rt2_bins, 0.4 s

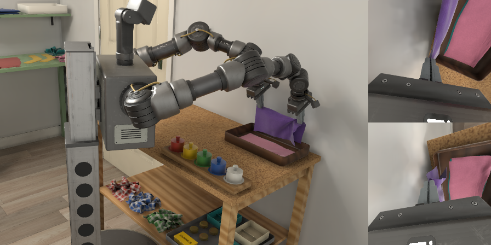R 771 -120 146, 36 22 -91, -82 -39 -42, 2. L 678 64 156, 36 23 -90, -82 -38 -42, 2. Base. Camera -165 -1379 687, 30 88 -36, 95 -30 6

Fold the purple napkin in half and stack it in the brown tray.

0 128 128 128 128 128 128 243 128 128 128 128 128 128 254 128 128 128
